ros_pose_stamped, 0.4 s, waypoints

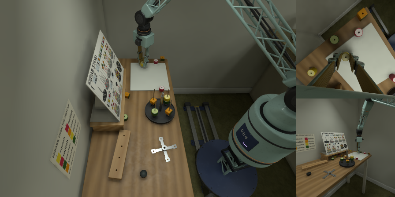R 547 -712 52, 0 0 -100, -53 85 0, 33. Base. Camera 821 286 874, -20 -61 -77, -96 26 5
pose: {position: {x: 0.5472, y: -0.7116, z: 0.0520}, orientation: {x: 0.276, y: -0.961, z: 0.000, w: 0.002}}
gripper: {position: 0.0326}
base: {forward: 0.0000, left: 0.0000, turn_left: 0.000}

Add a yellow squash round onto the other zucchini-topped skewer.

pose: {position: {x: 0.5604, y: -0.5934, z: 0.1507}, orientation: {x: 0.283, y: -0.959, z: -0.001, w: 0.003}}
gripper: {position: 0.0000}
base: {forward: 0.0001, left: 0.0002, turn_left: 0.000}
